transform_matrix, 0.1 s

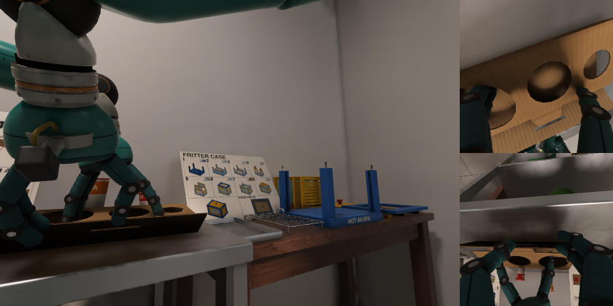R 375 264 46, 45 30 -84, -65 76 -8, 66, tips 0 -42 146, 12 41 147, -12 40 147. L 488 317 32, 8 -19 -98, 34 -92 21, 126, tips 0 75 146, 12 -74 147, -12 -74 147. Base. Head 15 -8. Camera 166 20 92, 96 25 14, 25 -97 0
right matrix: -0.612 -0.648 0.453 0.375 -0.580 0.758 0.299 0.264 -0.537 -0.080 -0.840 0.046; gripper: 0.066; thumb: 0.000 -0.042 0.146; index: 0.012 0.041 0.147; middle: -0.012 0.040 0.147
left matrix: 0.936 0.341 0.083 0.488 0.351 -0.917 -0.189 0.317 0.012 0.206 -0.979 0.032; gripper: 0.126; thumb: 0.000 0.075 0.146; index: 0.012 -0.074 0.147; middle: -0.012 -0.074 0.147
base: 0.000 0.000 0.000
head: 0.257 -0.137

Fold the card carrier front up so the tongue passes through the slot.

right matrix: -0.616 -0.641 0.458 0.381 -0.573 0.764 0.298 0.269 -0.541 -0.078 -0.838 0.050; gripper: 0.065; index: 0.012 0.042 0.147; middle: -0.012 0.040 0.146
left matrix: 0.936 0.340 0.092 0.487 0.352 -0.906 -0.234 0.318 0.004 0.251 -0.968 0.018; gripper: 0.117; thumb: 0.000 0.074 0.146; index: 0.012 -0.073 0.147; middle: -0.012 -0.066 0.150
